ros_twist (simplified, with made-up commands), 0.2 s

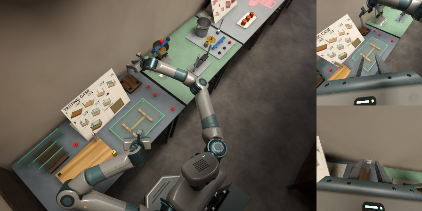R 892 -396 193, 77 1 -64, 2 -100 0, 46. L 455 -13 324, 50 -50 -71, -71 -71 0, 45. Base. Camera 127 295 1437, 28 -40 -87, -75 -65 6

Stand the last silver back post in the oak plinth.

right_twist: {linear: {x: 0.067, y: 0.004, z: -0.100}, angular: {x: 0.00, y: 0.00, z: 0.00}}
right_gripper: {position: 0.046}
left_twist: {linear: {x: 0.000, y: 0.000, z: 0.000}, angular: {x: 0.00, y: 0.00, z: 0.00}}
left_gripper: {position: 0.045}
cmd_vel: {linear: {x: 0.000, y: 0.000}, angular: {z: 0.00}}
